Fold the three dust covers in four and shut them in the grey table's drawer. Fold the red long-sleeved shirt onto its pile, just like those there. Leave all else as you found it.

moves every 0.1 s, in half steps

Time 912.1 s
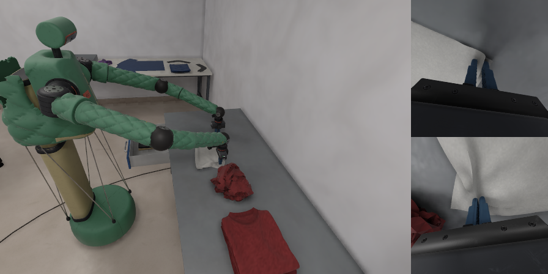C536 R540754522500600500478500598002e453645445 L538754608500600500598500522021e418660638

L503494503
R499502501 L506494503
R503502497 L504494504
R508502494 L503492503
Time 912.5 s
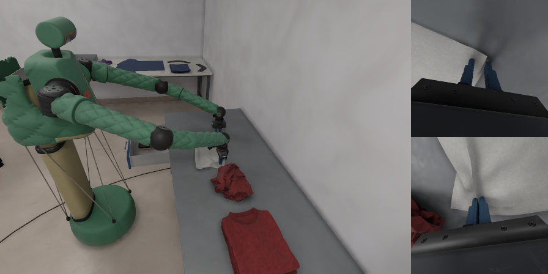C536 R541754522500600500478500598002e453645445 L540753609500600500598501522022e419660635

R515502492 L506480503
R521502492 L510466504
R521502492 L506452503
R522502490 L499444501500498500508
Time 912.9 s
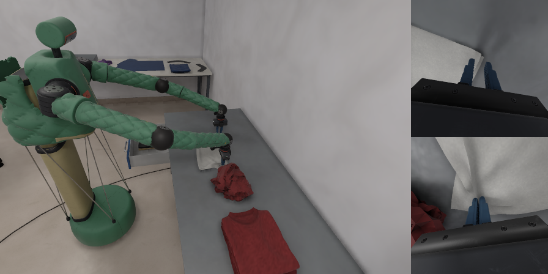C536 R545754520500600500478500598002e453647447 L542747609500600500598500522022e420658634

R519502493 L493438496500490500500
R515502495 L491440492500480500500e512478484
L491460492500484500500
hold
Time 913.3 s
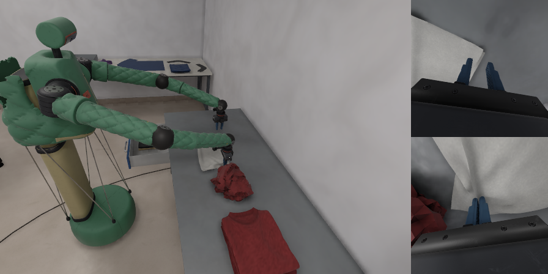C536 R548754519500600500478500598002e453648449 L541738607500600500595500531030e420652640

R497502500
hold
hold
hold
R499494501 L489494498501494499500
